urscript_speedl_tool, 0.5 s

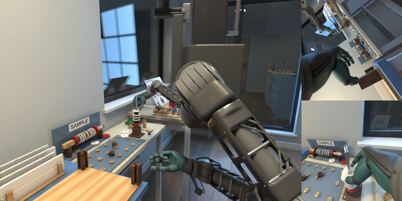R -100 364 1384, -25 80 -55, -91 -1 40, 24, tips 15 20 125, 15 72 125, 6 45 63, -10 43 56. L 11 428 745, -100 2 -8, 8 1 -100, 45, tips 15 -17 124, 24 -77 126, 7 -77 125, -10 -40 66. Base. Camera 557, 0 22 98, 100 0 0

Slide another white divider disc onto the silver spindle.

speedl(in_tool([-0.001, 0.001, -0.036, 0.00, 0.00, 0.00]), a=5) # right
rq_move(171) # right
set_thumb([-0.001, -0.022, 0.002]) # right
set_index([-0.001, 0.025, 0.002]) # right
set_middle([0.000, -0.004, 0.023]) # right
set_ring([0.000, -0.006, 0.017]) # right
speedl(in_tool([0.000, 0.000, 0.000, 0.00, 0.00, 0.00]), a=5) # left
rq_move(135) # left
set_thumb([0.000, 0.000, 0.000]) # left
set_index([0.000, 0.000, 0.000]) # left
set_middle([0.000, 0.000, 0.000]) # left
set_ring([0.000, 0.000, 0.000]) # left
set_base([0.000, 0.000, 0.000])
